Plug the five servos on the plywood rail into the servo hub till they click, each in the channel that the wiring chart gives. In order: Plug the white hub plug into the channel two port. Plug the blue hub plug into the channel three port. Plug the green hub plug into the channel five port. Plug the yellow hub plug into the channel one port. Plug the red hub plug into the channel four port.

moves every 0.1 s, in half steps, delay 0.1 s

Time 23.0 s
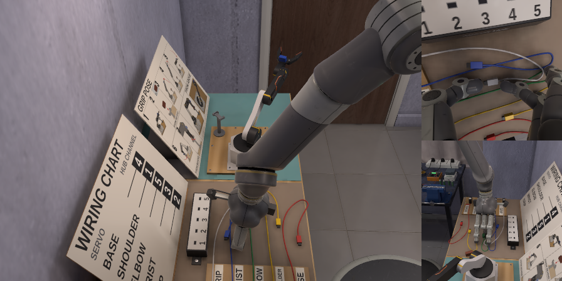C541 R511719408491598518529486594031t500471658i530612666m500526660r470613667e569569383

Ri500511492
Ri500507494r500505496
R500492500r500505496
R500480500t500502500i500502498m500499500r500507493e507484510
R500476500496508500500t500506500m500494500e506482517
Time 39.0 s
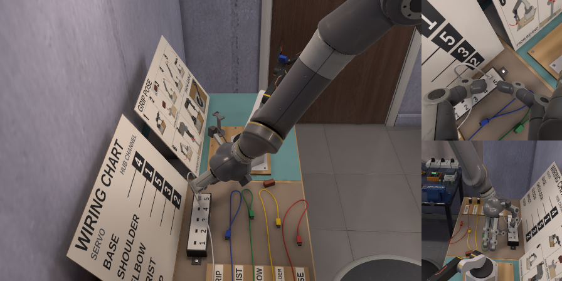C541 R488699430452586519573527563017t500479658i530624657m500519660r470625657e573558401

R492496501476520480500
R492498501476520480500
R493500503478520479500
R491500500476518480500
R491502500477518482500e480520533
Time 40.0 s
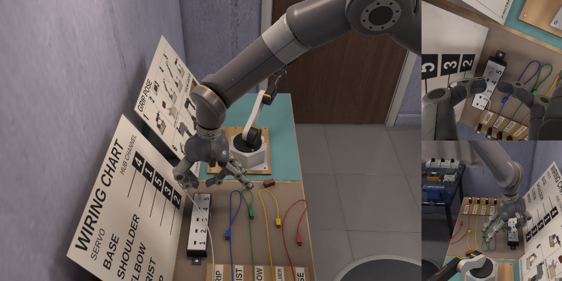C541 R484700430488598487597515519017t500479658i530624657m500519660r470625657e564569413

R494510501475520483500
R494510501475520483500
R496512502475520483500
R496514502476520485500
R496526500482516489500
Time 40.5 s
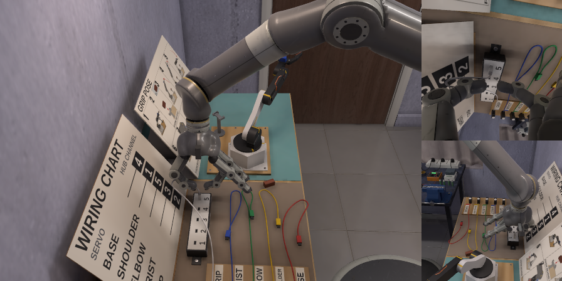C541 R483703429499594466600500498017t500479658i530624657m500519660r470625657e559581423

R497538499488510492500
R498538501
R500532500
R502518499
R500506500
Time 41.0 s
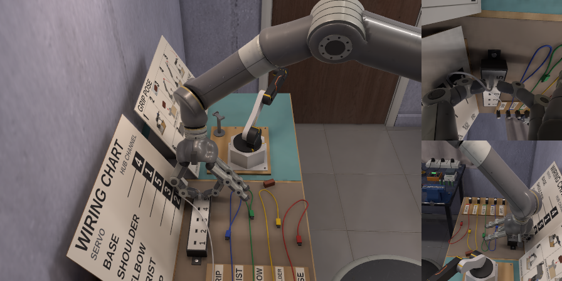C541 R483712429501592461600496494017t500479658i530624657m500519660r470625657e556589426

hold
hold
Rt500504500m500496500
Rt500505500m500495500
hold
Rt500504500m500495500
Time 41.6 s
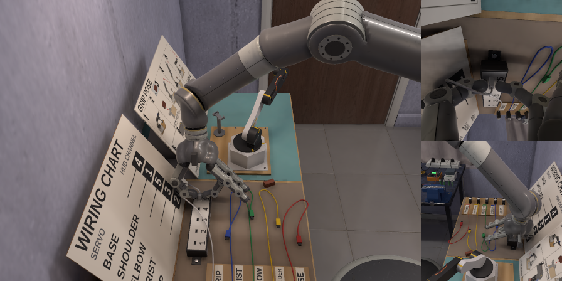C541 R483712429500592461600497493010t500482658i530624657m500516660r470625657e556589426

Rt500503500m500495500
Rt500504500m500495500
Rt500501499i500499500m500496498r500499501
Rt500507495i500496504m500488492r500494505
Rt500512491i500493506m500479485r500493506
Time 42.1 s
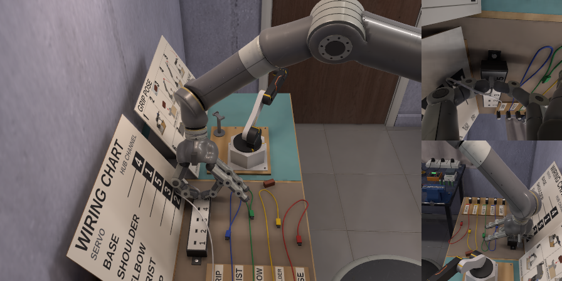C541 R483712429501592461600497493004t500485658i530623658m500512660r470623658e556589426

Rt500514491i500492506m500478485r500492506
R500496500t500514491i500492506m500477485r500492506
R500482500i500492506r500492506
R499468494t500515491i500492505r500492505
R499468470i500492505m500477485r500492505
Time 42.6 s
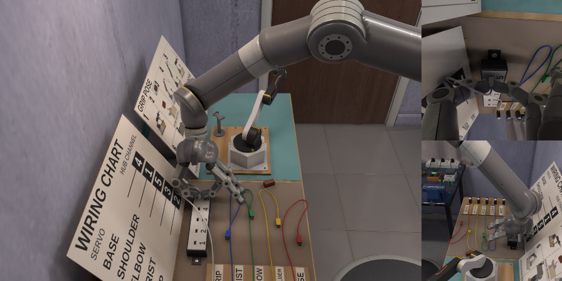C541 R483709429500592461600497493002t500486657i530611668m500511659r470611667e557587425

R498482442i500492505r500492505
R495496421499500498500i500492505r500492505
R494500415i500492505r500492505
R497500425i500494503r500492504
R496498438
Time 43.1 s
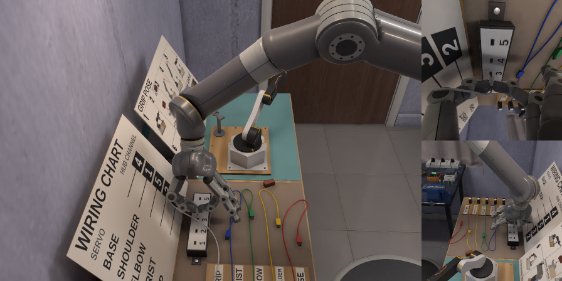C541 R481706409501592461600496493002t500486657i530599675m500511659r470599675e557583415

R497502455
R498504472i500497501r500498501
R501502488
R501500497
hold
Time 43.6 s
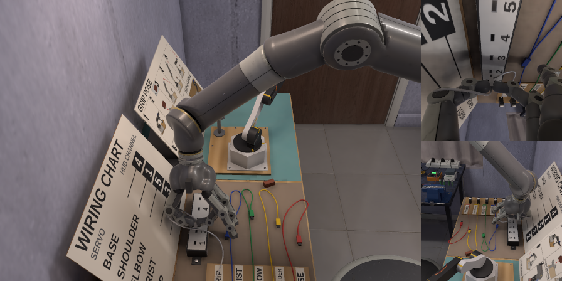C541 R481707402501592461600496493002t500486657i530595676m500511659r470595676e557583411

hold
R500508500503498501500
R499514498505496502500
R499514498
R500510500503500501500
R501508502
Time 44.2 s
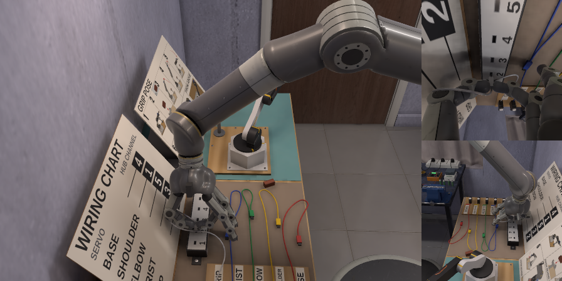C541 R481710402501593463600497495001t500486657i530595676m500511659r470595676e556585410

R500506500
hold
hold
hold
R498498501
R498494501
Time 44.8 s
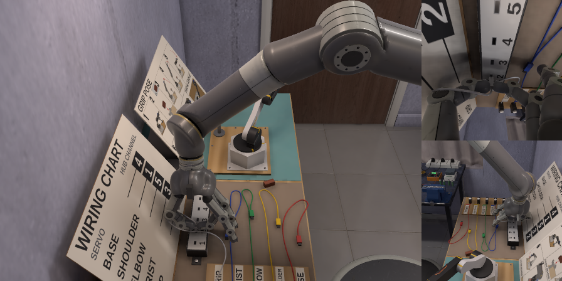C541 R481710402500593464600498495002t500486657i530595676m500511659r470595676e556585409

hold
R498500501
R500504500
R500506500
R498512501
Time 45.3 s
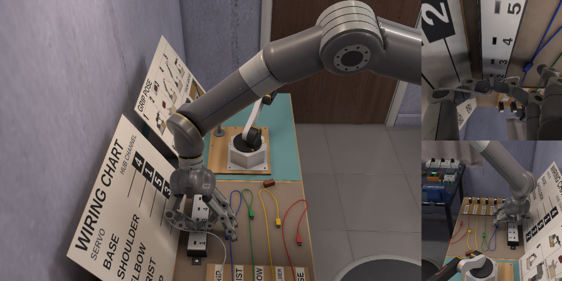C541 R481710402500593464600497495002t500486657i530595676m500511659r470595676e556585409

R498514501
R500514500
R500516500
R498518501
R498518501
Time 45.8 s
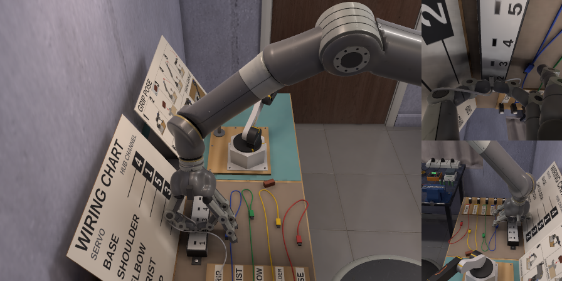C541 R481712402500593464600498495002t500486657i530595676m500511659r470595676e556586410

R500514500
hold
hold
R500504500
R500498500
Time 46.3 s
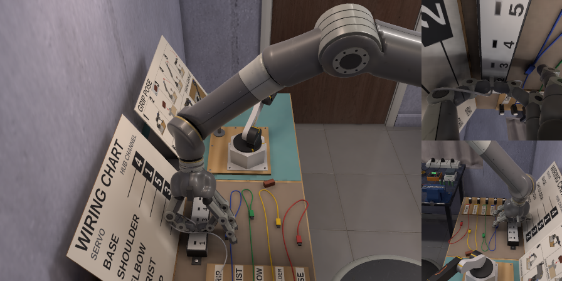C541 R481712402500593464600498495002t500486657i530595676m500511659r470595676e556586410

R500498500
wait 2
Rt500513493i500502499m500479487r500502499
Rt500505496i500514493m500489493r500514492
Rt500497500i500523486m500502499r500522487
Rt500494501i500522486m500507501r500518489
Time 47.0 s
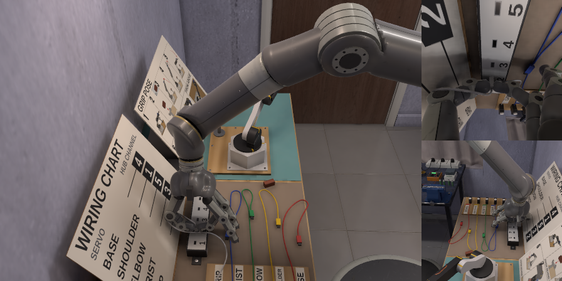C541 R481712402500593464600497495003t500485657i530607670m500511659r470607670e556586410

Rt500494501i500516489m500508501r500516489
Rt500495501i500510492r500511491
R500500500t500498501m500502501
hold
R500488500m500499500r500504496
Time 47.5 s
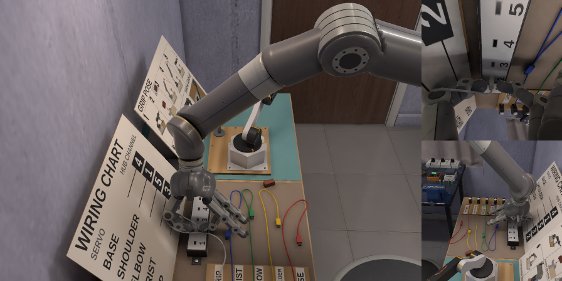C541 R481712402500593464600498495016t500479658i530624658m500519660r470621660e556586410

R500464500t500501500
R506448499500498500500
R515442500503492503500r500503497
R522452501509482505500t500491499m500508500
R524470500512474508500t500490499
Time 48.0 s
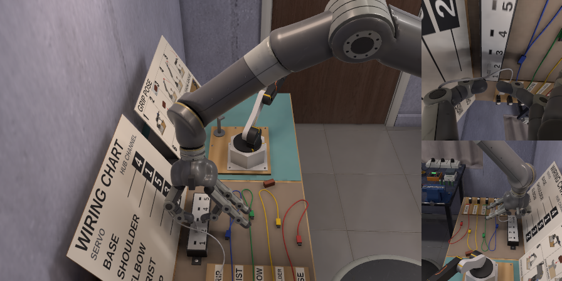C541 R484700402500594467600500501017t500479658i530624658m500519660r470621661e561575407

R524486500515470509500t500492500
R524494500515468509500r500503497
R523496498515468509500t500499500
R524498500515468509500m500501500
R524502500514468507500r500503497
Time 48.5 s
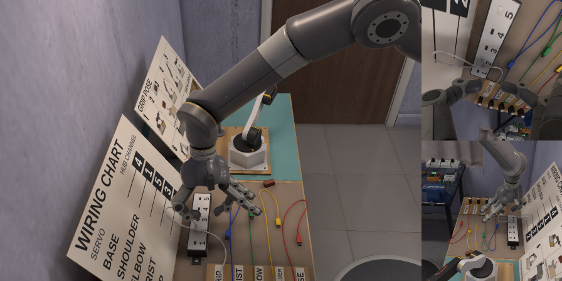C541 R489697402500598479596506529032t500471658i530624658m500526660r470619662e565569403

R522502499514468507500
R520502500516468506500r500503497
R520502500514468507500r500507494
R522504499514468507500e515484489
R522506499516468506500r500508493
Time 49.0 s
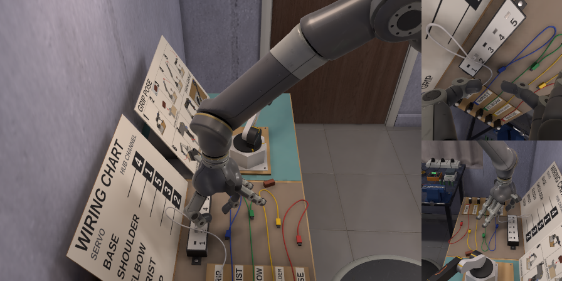C541 R496699403497600493579507560032t500471658i530624658m500527660r470622660e570562398

R520506500516468506500r500503497
R519508498515468504500
R517510499515468504500
R518512501515468504500
R517514499515470504500
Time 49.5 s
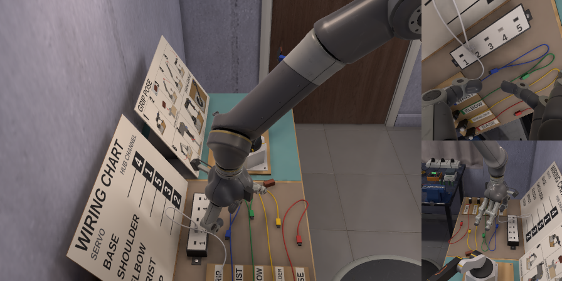C541 R500701403493600504559501581032t500471658i530624658m500527660r470624657e573560393

R515516500518470505500
R515520500518468505500
R516524497517468503500
R513528501515474504500
R512528501510484502500
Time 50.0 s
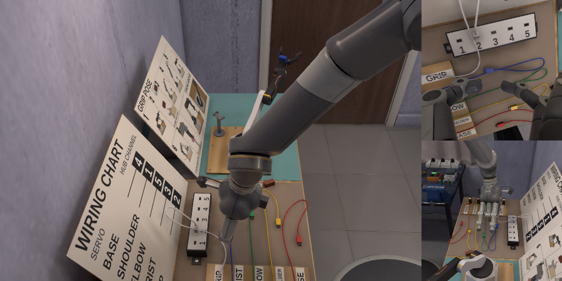C541 R505707403485597517531488594032t500471658i530624658m500527660r470625657e575561384

R509520500505492502500
R504510500
hold
R498500501500500500500
hold
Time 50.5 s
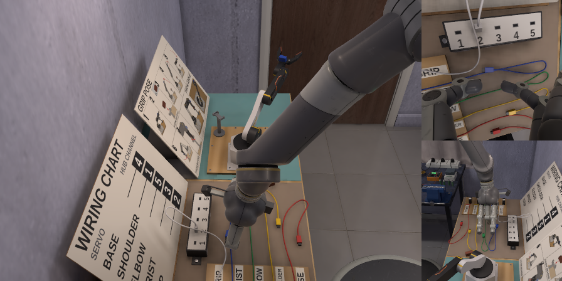C541 R506710403484597519527486595032t500471658i530624658m500527660r470625657e574563382

R494506501500496500500
R485516500500488500500
R480528500500484500500
R485536500500484500500
R491534500500488500500
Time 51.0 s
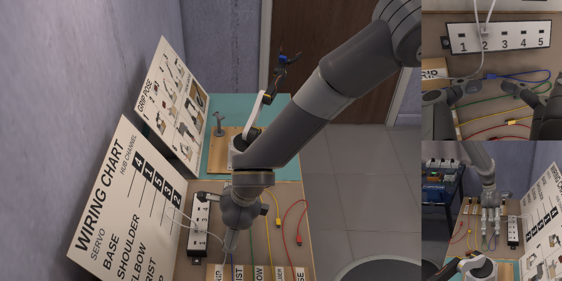C541 R502715403482597518518486597032t500471658i530624658m500527660r470625657e571566383

R498526501
R500516500
R500508500
hold
hold
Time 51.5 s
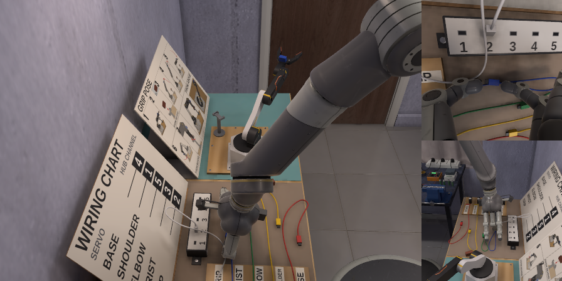C541 R502720403482597517514486598032t500472657i530624658m500527660r470625657e568570384

Rt500504501m500495500
hold
Rm500495500
Rt500499500m500495500
Rm500495500
Rm500495500
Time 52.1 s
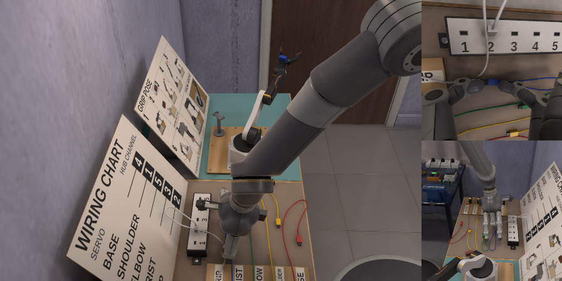C541 R502719402481597517514486598023t500473658i530624658m500520660r470625657e568570384

Rm500495500
Rm500495500
Rt500503500m500497498r500499501
Rt500506499i500497502m500493496r500494505
Rt500509498i500493506m500490494r500493506
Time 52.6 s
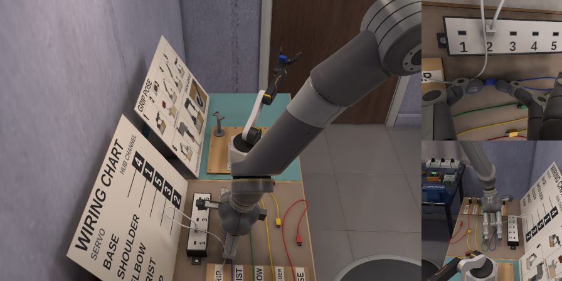C541 R502719403481597517515486598021t500472657i530624658m500517661r470624657e568570384

Ri500490508r500492506
Ri500492506r500492506
Ri500494504r500492506
Rr500492505
Ri500500499r500492505
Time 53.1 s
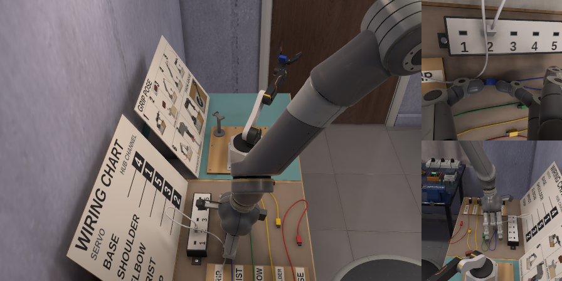C541 R502719403481597517514486598021t500473658i530607671m500517660r470612667e568570384

Rr500492505
R503492503500500500500i500504498r500492505
R511472504500498500500r500492505
R525470502500492500500t500507497i500504497m500490495r500493504
R546490499500488500500t500505498m500493497
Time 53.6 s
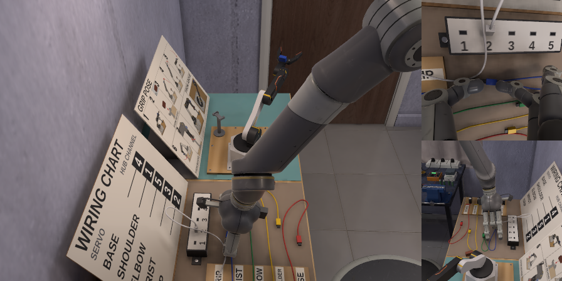C541 R503716403481597516513486598020t500474659i530607671m500517660r470600674e571565385

R544514500500488500500r500499500
R523526498t500506498i500497502m500492497
R506522499t500505498i500499501m500494497r500503498
Rt500502498i500507495m500500498r500513492
Rt500498499i500515489m500507499r500519488
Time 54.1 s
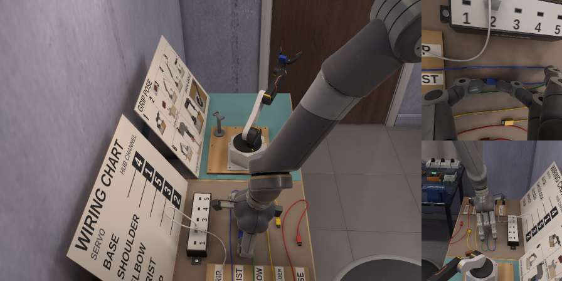C541 R510719402480597515506486599020t500474659i530606671m500517661r470600674e571565385

R501502502t500497500i500515489m500509500
Rt500497500i500511491m500509500r500514490
Ri500506494m500504500r500510492
Ri500504496
hold
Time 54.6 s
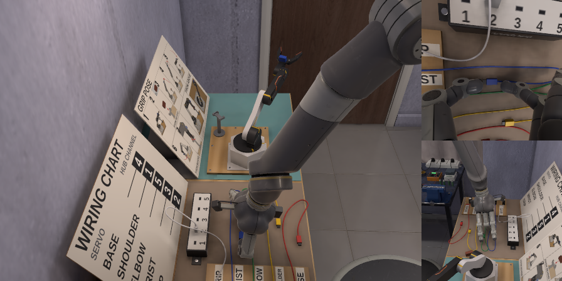C541 R510719403480597515506486599031t500472658i530620661m500526660r470622659e571566385

R500492500
R500480500
R500476500499506498500t500506500i500504496m500495500
R501482502495516494500
R498488501490524492500m500495500
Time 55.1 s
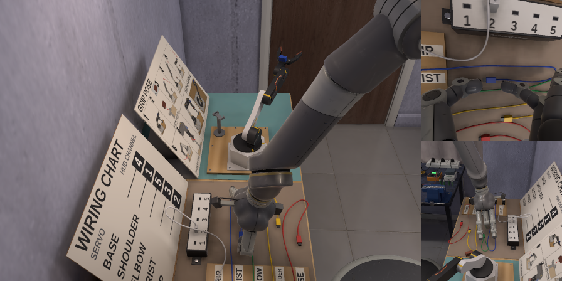C541 R511716402482597515510487599028t500473658i530621661m500524660r470624657e572563386

R498494501488530492500t500503500m500495500
R500496500489532490500t500502500m500496500e490502531
R502496499489532490500t500502500
R499494503487532491500t500499500
R499496503487532491500t500501499i500503497m500496498r500498502
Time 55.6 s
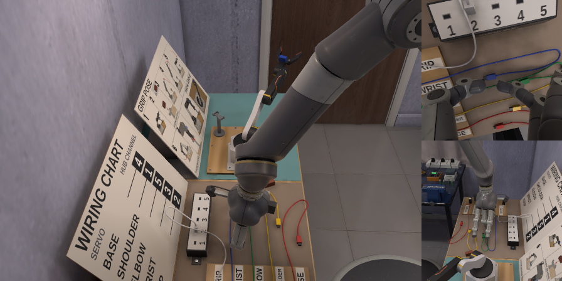C541 R511714402493599508538495593017t500478658i530620661m500518660r470624657e570563394

R501496502487532491500t500502500i500505496m500499500r500501500
R501496502487530491500t500502499i500504496m500497499r500499501
R499496503489530490500t500502500i500505495m500501501r500501499
R499496503489532490500i500505496
R501498502487532491500m500502501r500504497
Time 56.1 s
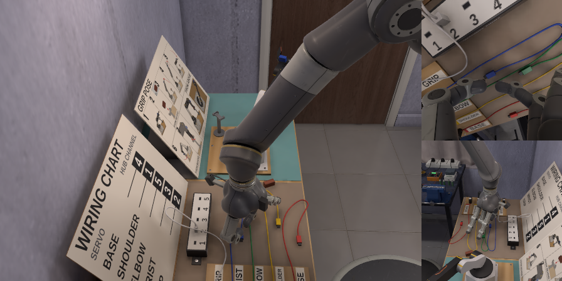C541 R511713403502600498561500579014t500479657i530620661m500516659r470622659e568564399

R499498503488532492500
R500498504488532492500r500502498
R499498503487530491500
R499498503487532491500
R500498504489532490500
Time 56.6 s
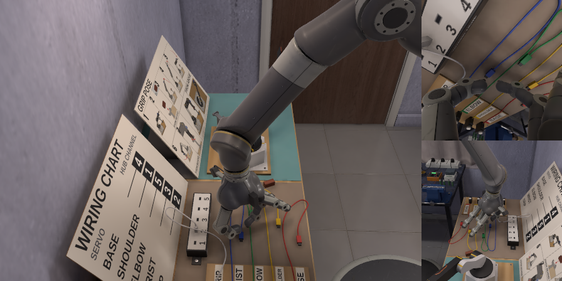C541 R511712403508599485583502556015t500480658i530624658m500518660r470625657e566567405

R500498504489532490500
R500500504487532491500
R500502504488530492500
R500500504488530492500
R500500504487532491500
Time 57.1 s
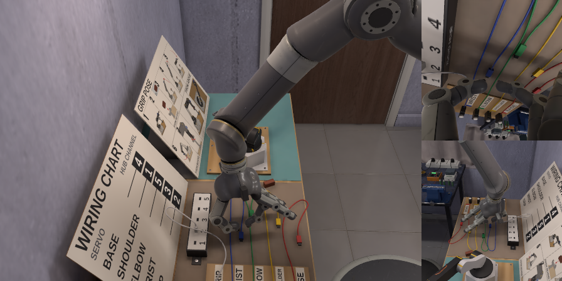C541 R511712404510595470597498526015t500480658i530624658m500518660r470625657e564569412

R498500505487532491500
R499500507487532491500
R501500506488532492500
R500502504490524493500
hold
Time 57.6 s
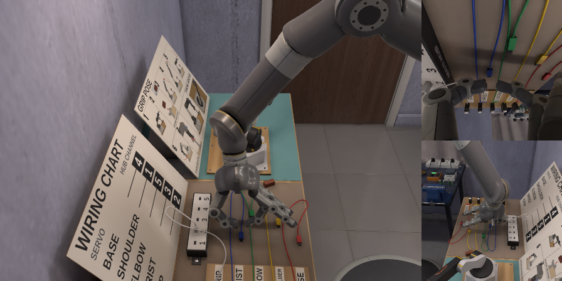C541 R510712405506590457599491496015t500480658i530624658m500518660r470625657e563571419

R500500500500502500500
hold
R501498502500500500500
hold
hold
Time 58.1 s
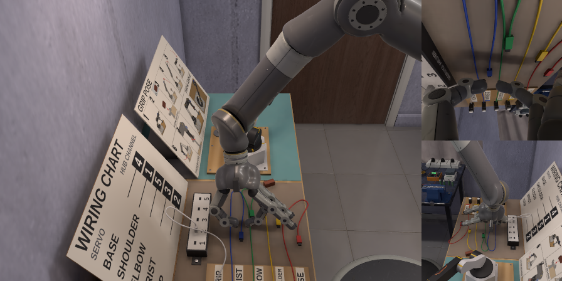C541 R510712405506589456599490493015t500480658i530624658m500518660r470625657e563571419

R499516498500498500500
R498530496
R499534498500498500500
R500528500500498500500e490520511
R502522499
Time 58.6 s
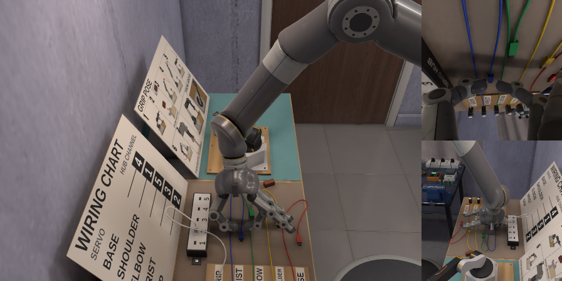C541 R510718405507589456599490495015t500480658i530624658m500518660r470625657e561576420

R500516500
R500510500
hold
Rt500499502
Rt500502502i500501499m500496500
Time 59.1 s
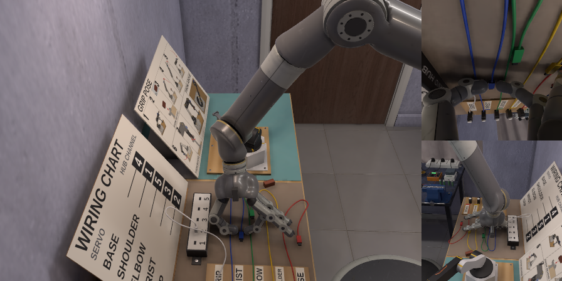C541 R510720405507589456599490495013t500481656i530624658m500518660r470625657e560577420

Rt500503502m500495500
Rt500503501m500495500
Rt500503501m500495500
Rt500498501m500499500
Rt500502499i500500499m500495497r500497502
R504506498i500499501m500494497r500495504
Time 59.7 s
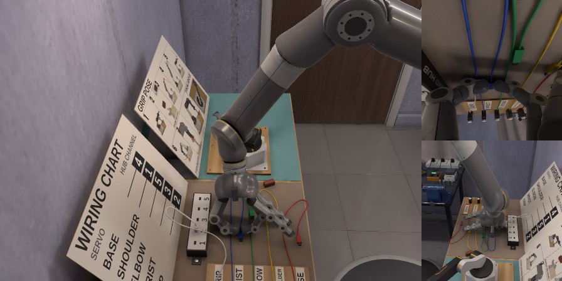C541 R510720405506589456599490495007t500483657i530623659m500513661r470625657e560577420

R502498499i500499501r500495505
R503490501r500496504
R502480499r500496503
R502472499t500504499i500499501m500494497r500498502
R500468500i500497503r500497502
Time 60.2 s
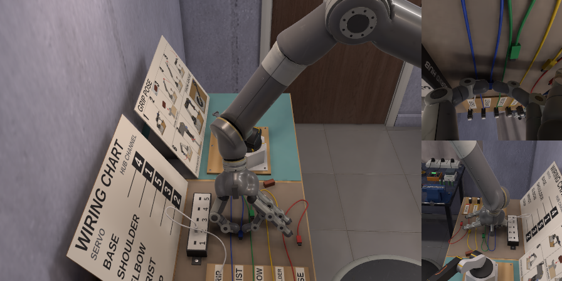C541 R510717405507589456599490495005t500483657i530621660m500511660r470617663e561576420

R500470500t500505498i500495504m500493496r500495504
R500482500t500506498i500495504m500492496r500496503
Rt500506497i500495504m500491495r500499500
R500500500t500507497i500494504m500490495r500501499
Rt500507496m500489494r500500499
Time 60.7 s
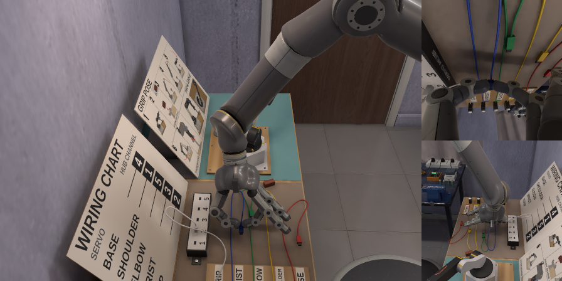C541 R510712405507589456599490495005t500484658i530615666m500511660r470610669e563572419

R499498503501498502500i500496503m500488493r500501499
R495490509509490509500t500508496i500493504m500487493r500501499
R491482513518484516500
R491480513524482520500t500508495i500497502m500486492
R491484515524482520500t500509494i500496502m500485491
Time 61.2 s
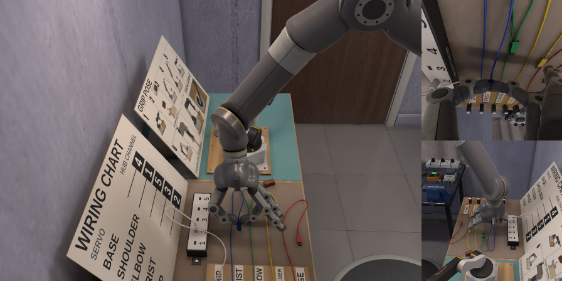C541 R509710407503593464600498503004t500484658i530604672m500511660r470604673e565568417

R491486515524480520500t500510494m500484490
R491486515522480521500i500498501
R491486513522482521500t500511493i500497501m500482489
R491490513524482520500t500512493
R490492511524482520500i500498501m500481488r500506496
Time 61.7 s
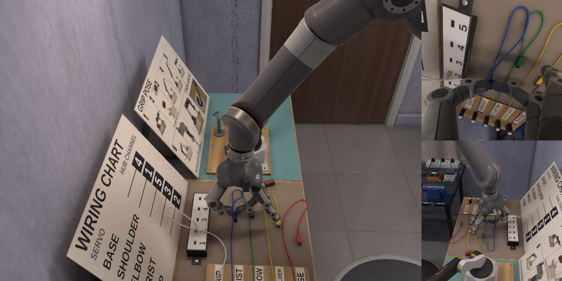C541 R505706412487598487595516525004t500484658i530600674m500511660r470603673e572559408

R492492510524482520500m500480488r500507495
R491492513524482520500t500513492m500480487
R491492513524480520500m500479487
R490492511523480522500t500514491m500478486
R490494511523482522500
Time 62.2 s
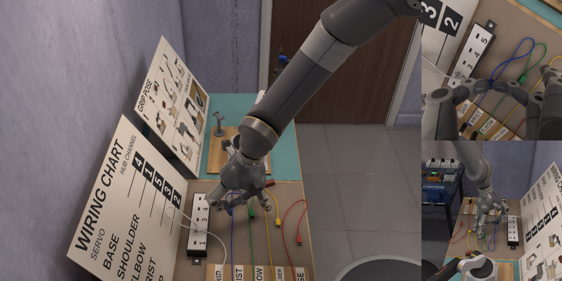C541 R502704416469595504585526547004t500484658i530600674m500511661r470605672e576555402

R491496513524482520500t500515490i500499500m500477484
R490496511524482520500
R490496511522482521500t500516490i500498500m500476483r500505497
R490496511522482521500
R491498513522482521500t500517489i500498501m500475482r500504498e494512476
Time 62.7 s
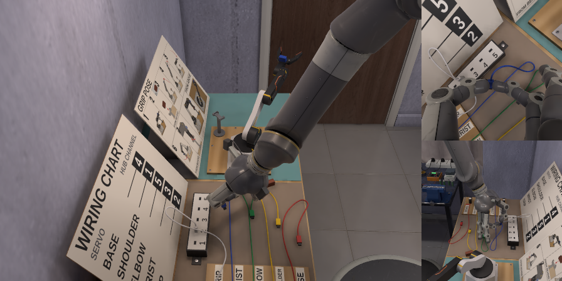C541 R498702419449585517569528567004t500484659i530597675m500511661r470607671e576555398

R490498511524482520500e491516475
R487498510525482522500e486520480
R489498514523482522500i500498501r500498501e483524481
R489498514522480521500r500496502e481528482
R489498514522480521500
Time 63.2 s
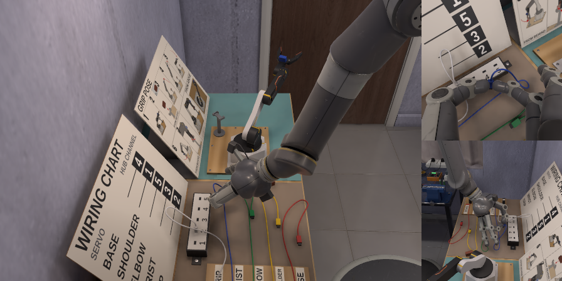C541 R495701423431568523550522584004t500484659i530596676m500511661r470606671e572560393

R487498515523482522500r500496502
R487498515523482522500r500495502
R486500513522482521500
R484500514522482521500r500495502
R483502516523482522500r500494502
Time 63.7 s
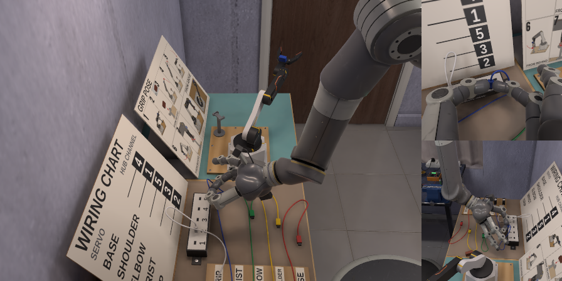C541 R490700426415548522530510595004t500484659i530595676m500511661r470599674e565571390

R481504517523482522500
R479510516520482520500e469568499
R479516516517484519500e470566502
R481522511511490510500
R485524507
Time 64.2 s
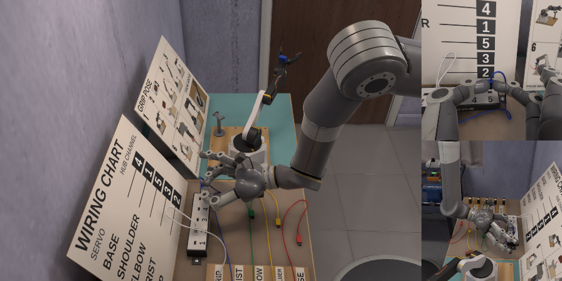C541 R485703430406531516515497599004t500484659i530595676m500511661r470594676e558587391

R492514501t500515490i500499501m500477484r500500501
Rt500513492i500497501m500481488r500498502
R500500500t500509495i500495502m500486492r500496502
Ri500498501r500498501
Ri500501500
